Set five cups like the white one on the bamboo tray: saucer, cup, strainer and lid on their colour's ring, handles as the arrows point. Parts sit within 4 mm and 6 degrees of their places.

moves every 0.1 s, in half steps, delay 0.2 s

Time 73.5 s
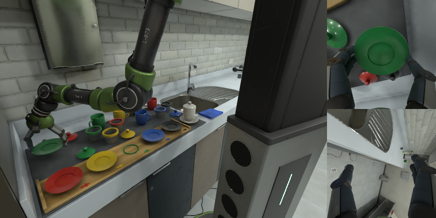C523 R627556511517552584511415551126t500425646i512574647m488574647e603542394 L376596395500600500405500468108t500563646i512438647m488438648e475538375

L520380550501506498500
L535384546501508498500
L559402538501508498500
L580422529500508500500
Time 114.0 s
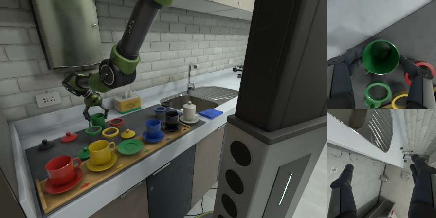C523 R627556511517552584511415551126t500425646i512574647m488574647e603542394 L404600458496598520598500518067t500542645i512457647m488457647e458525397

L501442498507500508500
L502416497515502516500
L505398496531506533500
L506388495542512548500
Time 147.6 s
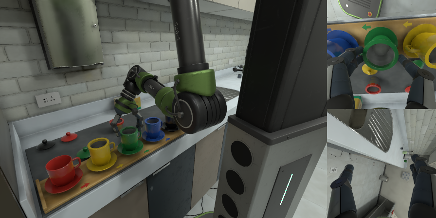C523 R627556511517552584511415551126t500425646i512574647m488574647e603542394 L460589403500600500418500443077t500546645i512452647m488452647e520538340

L500480500t500509500
L496472509
L485466526500498500500t500502500
L471470553500496500500
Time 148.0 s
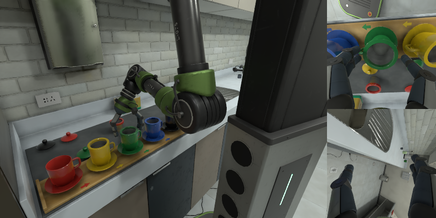C523 R627556511517552584511415551126t500425646i512574647m488574647e603542394 L460587403500600500418500443094t500556645i512445647m488444647e520538341

L456480579500496500500
L441490603500494500500
L432498619500494500500
L428506628500494500500
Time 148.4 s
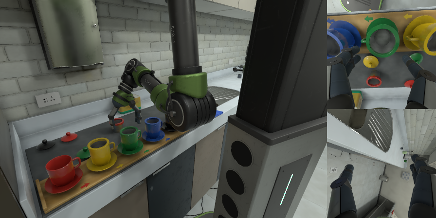C523 R627556511517552584511415551126t500425646i512574647m488574647e603542394 L455583412500600500419500441096t500557645i512444647m488444647e512542353

L426516630502494501500
L430532625502494501500
L434550616502494501500
L447556595502494501500
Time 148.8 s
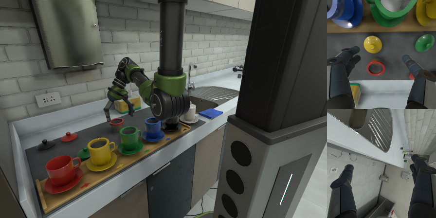C523 R627556511517552584511415551126t500425646i512574647m488574647e603542394 L442585434500600499421500439096t500557645i512444647m488444647e499543375

L460548570
L476532542
L489516519
hold
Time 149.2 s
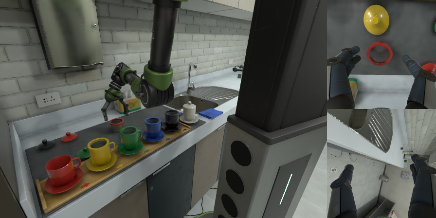C523 R627556511517552584511415551126t500425646i512574647m488574647e603542394 L433594449500600499423500436096t500557645i512444647m488444647e491540388

hold
hold
L501500498
L501502498
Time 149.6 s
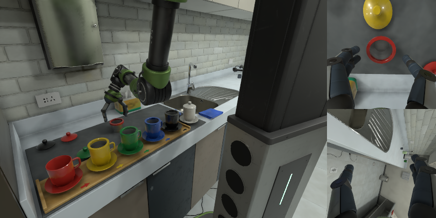C523 R627556511517552584511415551126t500425646i512574647m488574647e603542394 L432595451500600500423500436096t500557645i512444647m488444647e490539388

L500516500
L500530500
L501538498
L501534498t500495500i500503499m500503499
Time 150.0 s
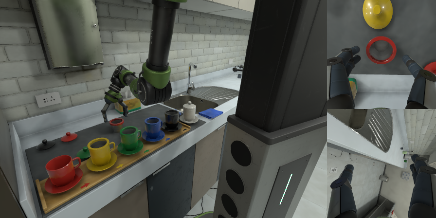C523 R627556511517552584511415551126t500425646i512574647m488574647e603542394 L432597451500600500423500436096t500557645i512444647m488444647e490539389

L501522498t500487500i500510499m500510499
Li500511499m500511499
Lt500488500i500512500m500512500
L501500498t500494500i500507500
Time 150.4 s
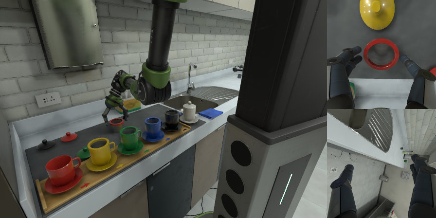C523 R627556511517552584511415551126t500425646i512574647m488574647e603542394 L432602451500600500423500436082t500549645i512450646m488450646e490539389

Li500503500m500503500
Lt500490499i500507500m500506500
Lt500484499i500511500m500510500
L501498498
L500488497t500484498i500513499m500512499
L500474493500498500500i500514499m500513499
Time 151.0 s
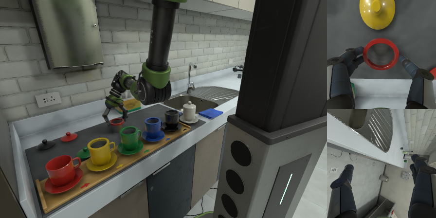C523 R627556511517552584511415551126t500425646i512574647m488574647e603542394 L432602451500600500423500436072t500544645i512455646m488456646e490539389

L495448474502494501500
L490424450502488501500
L482404420503482502500
L477396393503476502500
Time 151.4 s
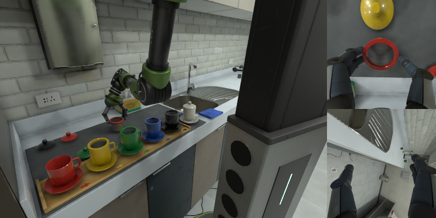C523 R627556511517552584511415551126t500425646i512574647m488574647e603542394 L432597449500600500424500435071t500543645i512455646m488455647e491540386

L472396373504470505500
L471402361504466505500
L469420353504464505500
L469438347502464507500
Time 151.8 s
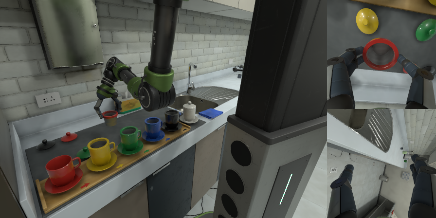C523 R627556511517552584511415551126t500425646i512574647m488574647e603542394 L428582435498600502432500426071t500543645i512455646m488455647e494542379

L468462345500464503500
L465480345497464500500
L464492344495462496500
L464498344495462494500
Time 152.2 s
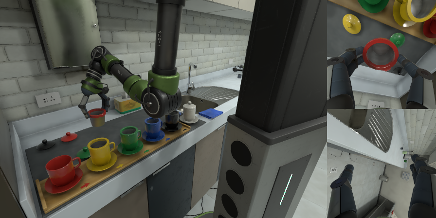C523 R627556511517552584511415551126t500425646i512574647m488574647e603542394 L422570406494600504451501413071t500543645i512455646m488455647e499543370

L462500343496462492500
L464500344496464492500
L466506351498466493500
L470512366498470496500
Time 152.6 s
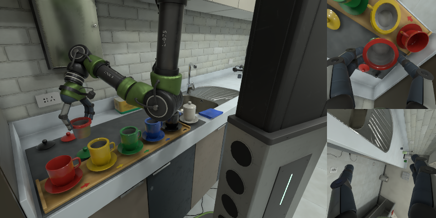C523 R627556511517552584511415551126t500425646i512574647m488574647e603542394 L417569380498600501472501404071t500543645i512455646m488455647e498543368

L477520393498476499500
L483524425497482500500
L491518458
L497510480
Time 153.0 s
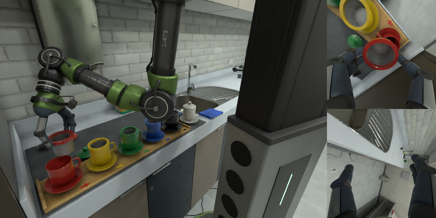C523 R627556511517552584511415551126t500425646i512574647m488574647e603542394 L412572359500600501488501401071t500543645i512455646m488455647e495543367

hold
hold
hold
L500518497
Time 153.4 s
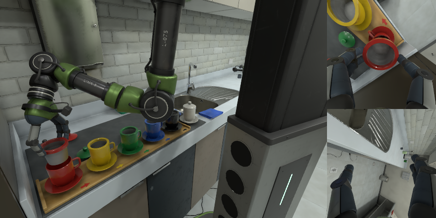C523 R627556511517552584511415551126t500425646i512574647m488574647e603542394 L411574356500600500491500400071t500543645i512455646m488455647e495543367

L498538499
L500560497
L500568497
L501562498
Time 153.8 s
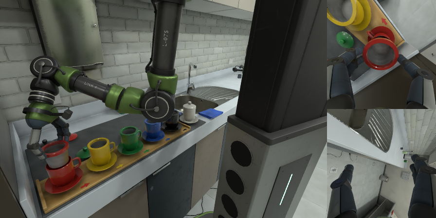C523 R627556511517552584511415551126t500425646i512574647m488574647e603542394 L411579356500600500491500400071t500543645i512455646m488455647e496543366

L501550498t500489499i500511499m500510499
L503532500t500496500i500504500m500503500
L501518498t500501500i500499500m500499500
Lt500502500i500498500m500498500
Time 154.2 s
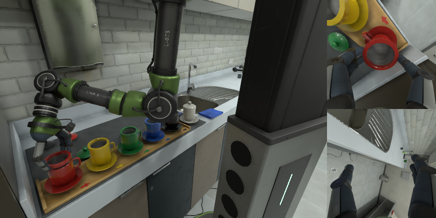C523 R627556511517552584511415551126t500425646i512574647m488574647e603542394 L411588356500600500491500400071t500543645i512455646m488455646e497543366

L501500498t500503500i500497500m500497500
Lt500504500i500496500m500496500
L501494498t500511500i500491500m500491500
L501484498t500509500i500494500m500493500
L502472501t500494500i500506500m500506500
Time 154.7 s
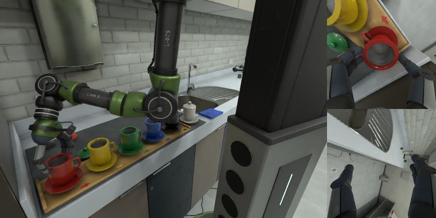C523 R627556511517552584511415551126t500425646i512574647m488574647e603542394 L411589356500600500491500400080t500548645i512450646m488451647e498543366

L502452507t500487500i500512500m500512500
L503438517501502498500i500512500m500512500
L501440543501508498500t500488500i500512500m500512500
L501458573500514500500t500488500i500512500m500512500
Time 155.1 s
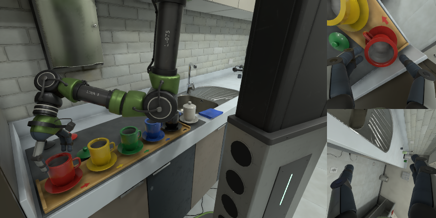C523 R627556511517552584511415551126t500425646i512574647m488574647e603542394 L411585356500600500491500400077t500547645i512452647m488453647e497543366

L501488606500520500500t500488500i500512500m500512500
L500518627500522500500t500499500i500501500m500501500
L502554638501524498500t500494499i500505499m500505499
L503580637502524501500t500499500i500502500m500501500
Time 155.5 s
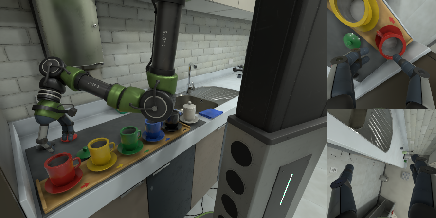C523 R627556511517552584511415551126t500425646i512574647m488574647e603542394 L410578366500600500484500401049t500533645i512466647m488467647e495543368

L504594620502522501500t500493499i500505499m500505499
L503596597502518501500t500498500i500502500m500502500
L501578563503512500500t500497500i500502500m500503500
L502556534t500493498i500506499m500506499
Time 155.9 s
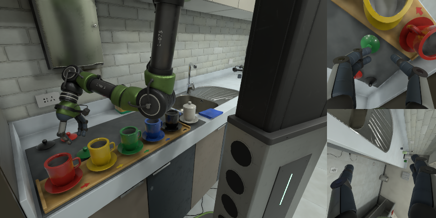C523 R627556511517552584511415551126t500425646i512574647m488574647e603542394 L410591391500600499470499405040t500528645i512470646m488471646e493542372

L500530513t500499500i500501500m500501500
L502512504502502501500t500503501i500501501m500500501
Li500499501
hold
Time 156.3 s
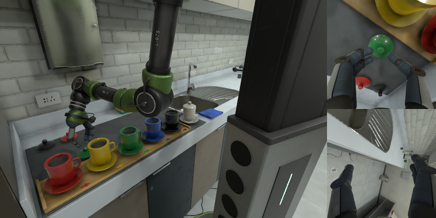C523 R627556511517552584511415551126t500425646i512574647m488574647e603542394 L410600398500600500466500406033t500524644i512474646m488474646e492542373

hold
L500516497
L500534497
L500544497
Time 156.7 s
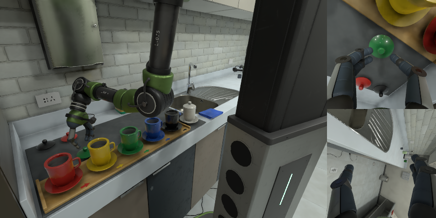C523 R627556511517552584511415551126t500425646i512574647m488574647e603542394 L410600398500600500465500406038t500528646i512473647m488473647e492542373

L501540498t500496500i500504500m500505500
L501526498t500488500i500512500m500513500
Lt500488500i500512500m500513500
Lm500508500
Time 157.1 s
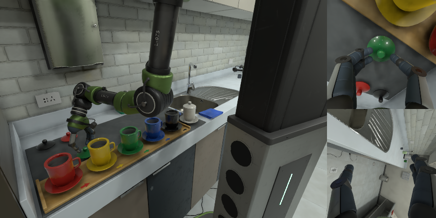C523 R627556511517552584511415551126t500425646i512574647m488574647e603542394 L410607398500600500465500406037t500528646i512474647m488474647e491542373

Lt500495499i500504499m500504499
Lt500491497i500507498m500507497
Lt500488495i500509497m500510496
Lt500492497i500507498m500507498
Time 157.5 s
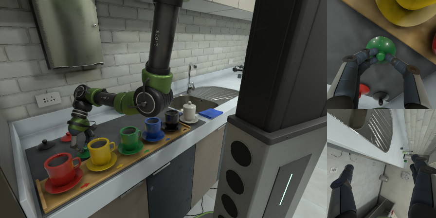C523 R627556511517552584511415551126t500425646i512574647m488574647e603542394 L410608398500600500465500406014t500516646i512484647m488485647e491542373

Lt500492497i500507497
L501488498
L501476498
L501450498
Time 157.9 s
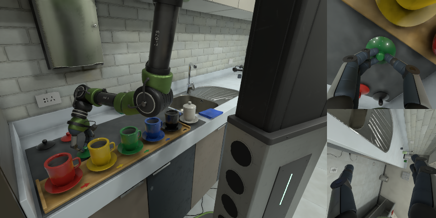C523 R627556511517552584511415551126t500425646i512574647m488574647e603542394 L410608398500600500465500406010t500514645i512486646m488487646e491542373

L503426500
L508404499500502500500i500508497m500507497
L517392500500504500500t500490496i500509497m500508497
L542388501501514498500t500489495i500510496m500509496
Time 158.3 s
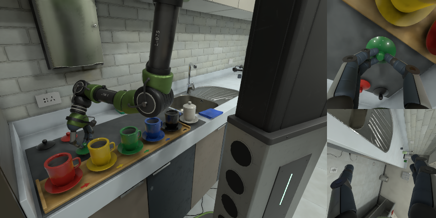C523 R627556511517552584511415551126t500425646i512574647m488574647e603542394 L410600398500600500465500406010t500514645i512486646m488487646e492542372

L572394504501524498500
L607414507502538497500m500509496
L633436509502546497500
L649462511502552497500
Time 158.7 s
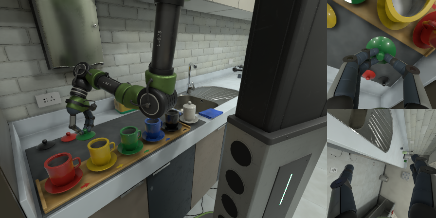C523 R627556511517552584511415551126t500425646i512574647m488574647e603542394 L418582399500600501457501410009t500513644i512486646m488488646e499543369

L653482511504554498500
L646494511504552498500
L631502508504546495500
L601508505502536497500
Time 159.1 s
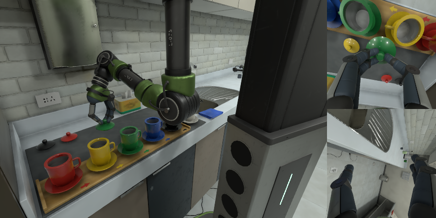C523 R627556511517552584511415551126t500425646i512574647m488574647e603542394 L442575401501600502432502426009t500513644i512486646m488488646e516542354

L569516504502524497500
L538514503501514498500
hold
hold
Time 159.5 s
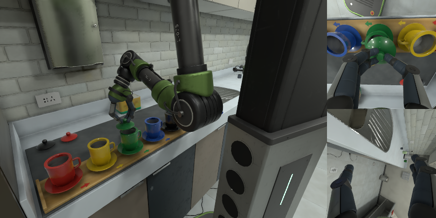C523 R627556511517552584511415551126t500425646i512574647m488574647e603542394 L459576402503600502419504441009t500513644i512486646m488488646e520539343

L501500498501500498500
hold
hold
L498510499
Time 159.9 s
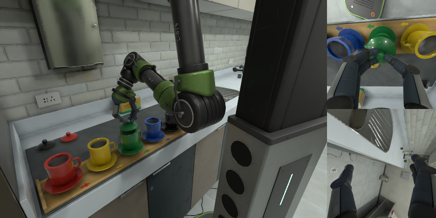C523 R627556511517552584511415551126t500425646i512574647m488574647e603542394 L460577403503600502418504443009t500513644i512486646m488488646e520539342

L498520499502500501500
L500526500
L501524498t500492497i500508497m500507497
L501518498t500497499i500503499m500502499
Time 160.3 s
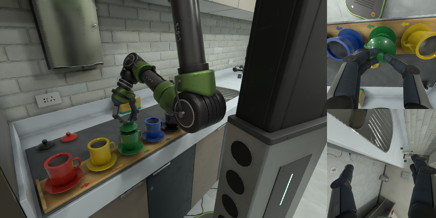C523 R627556511517552584511415551126t500425646i512574647m488574647e603542394 L460579403503600503418505443009t500513644i512486646m488488646e521539342

Lt500501500i500499500m500499500
L501504498t500502500i500498500m500498500
Lt500503500i500497500m500497500
L500500500t500504500i500496500m500496500
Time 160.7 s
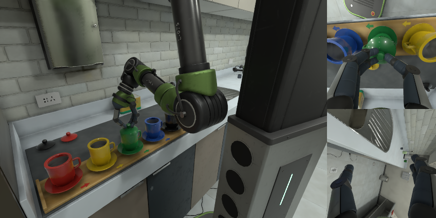C523 R627556511517552584511415551126t500425646i512574647m488574647e603542394 L460582403503600503418505443012t500515645i512484646m488486646e521538341

L498496499t500504500i500496500m500494500
L498486499t500510500i500491500m500489500
L500476497t500509501
L501468498
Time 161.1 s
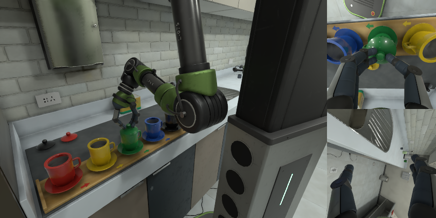C523 R627556511517552584511415551126t500425646i512574647m488574647e603542394 L460582403503600503418505443021t500519645i512480646m488481646e521538341

L500466503m500497501
L496478519
L487492540t500501500
L478518573499500502500
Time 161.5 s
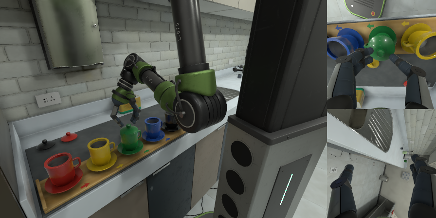C523 R627556511517552584511415551126t500425646i512574647m488574647e603542394 L460578403503600503418504443036t500527645i512474646m488474646e521539342

L471540600498500503500
L466564619495500504500
L466582624
L470590612498500503500
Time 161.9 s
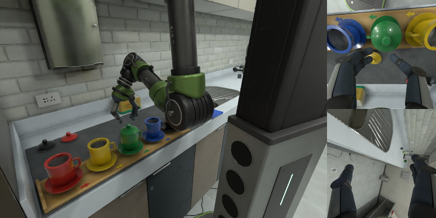C523 R627556511517552584511415551126t500425646i512574647m488574647e603542394 L456581416502600502418503443038t500528645i512474646m488473647e511542354

L475588591
L483572560500500503500
L492550531
L499526512
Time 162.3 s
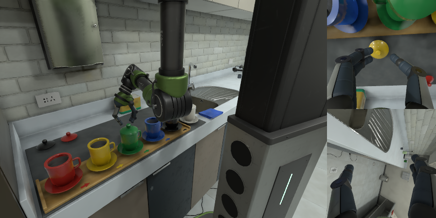C523 R627556511517552583511415551126t500425646i512574647m488574647e603542394 L450596434501600500418500443038t500528645i512474646m488473647e503543368

hold
L501502498
hold
L500500497
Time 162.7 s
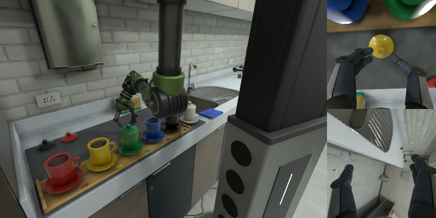C523 R627556511517552584511415551126t500425646i512574647m488574647e603542394 L450600437500600500418500443038t500528645i512474646m488473647e502543369

hold
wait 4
L500518497
L500534497
L500544497
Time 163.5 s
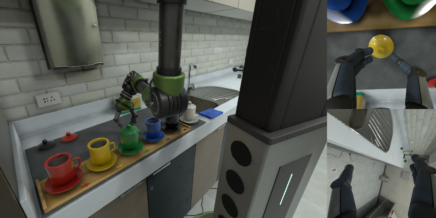C523 R627556511517552584511415551126t500425646i512574647m488574647e603542394 L450601437500600500418500443038t500528645i512474646m488473647e502543369

L501538498t500496500i500503501m500505500
L501526498t500488500i500511501m500513500
Lt500488500i500512500m500513500
Lt500494500i500506500m500505500
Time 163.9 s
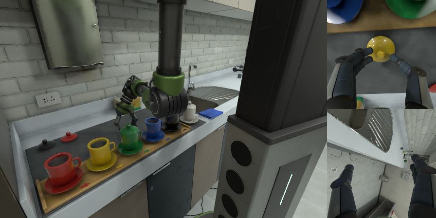C523 R627556511517552584511415551126t500425646i512574647m488574647e603542394 L450607437500600500418500443034t500526645i512475647m488475647e502543370

Lt500495498i500505498m500505498
Lt500497500i500504500m500504500
Lt500496499i500503499m500504499
Lt500492497i500506498m500507498
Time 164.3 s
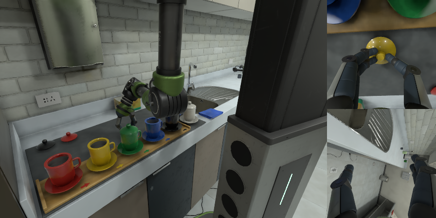C523 R627556511517552584511415551126t500425646i512574647m488574647e603542394 L450608437500600500418500443014t500516645i512484646m488485646e502543370

Lt500487494i500510496m500510496
hold
L501496498m500510496
L501486498
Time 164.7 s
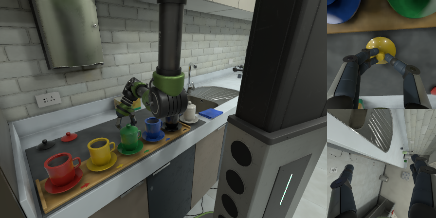C523 R627556511517552584511415551126t500425646i512574647m488574647e603542394 L450608437500600500418500443010t500514644i512486646m488487646e502543370

L501470498t500489496
L500442497
L499414494
L497392488
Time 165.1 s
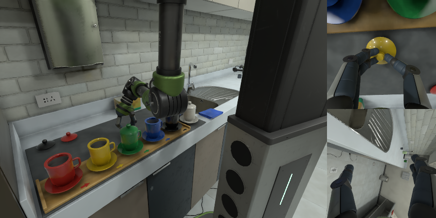C523 R627556511517552584511415551126t500425646i512574647m488574647e603542394 L450605437500600500418500443010t500513644i512486646m488487646e502543369

L493380472500498500500
L484382438501494498500
L475390402500492497500
L468416369500488497500
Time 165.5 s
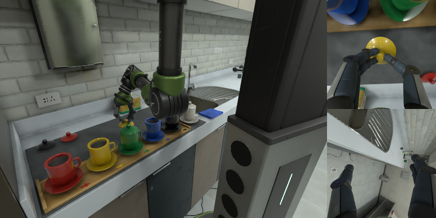C523 R627556511517552584511415551126t500425646i512574647m488574647e603542394 L449588434500600501418500442010t500513644i512486646m488487646e503543367

L463442348500488497500
L460468336501486498500
L458486335501486498500
L462500340501486498500
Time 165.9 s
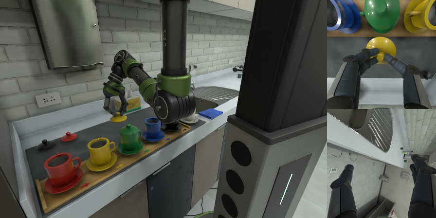C523 R627556511517552584511415551126t500425646i512574647m488574647e603542394 L443574413502600502422502437009t500513644i512486646m488487646e511543359

L464510354501488498500
L471520384500490500500
L479526417500492500500
L489522454
